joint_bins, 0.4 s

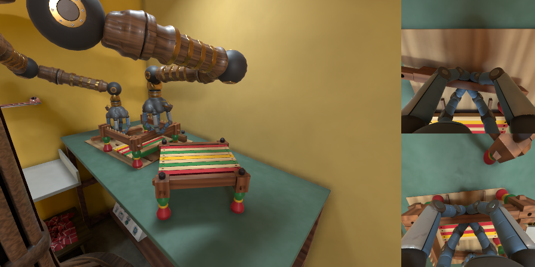R joints 35 79 -102 115 74 -85 -37, 563 -64 151, 0 -2 -100, -49 87 -2, 22, tips 0 -22 175, 17 -9 172, -6 20 174, -19 10 173. L joints 57 73 -108 99 69 -76 -97, 643 306 41, 0 0 -100, 82 57 0, 22, tips 0 20 176, 16 9 173, -3 -22 175, -20 -11 175. Torso joints 387. Base. Camera -201 -662 517, 85 39 -37, 43 -90 3

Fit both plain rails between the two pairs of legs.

129 130 130 131 129 126 132 10 128 128 128 128 128 128 128 128 128 128 128 128 131 140 136 141 139 120 133 9 128 128 128 128 124 128 129 128 128 128 132 127 128 128 128 128
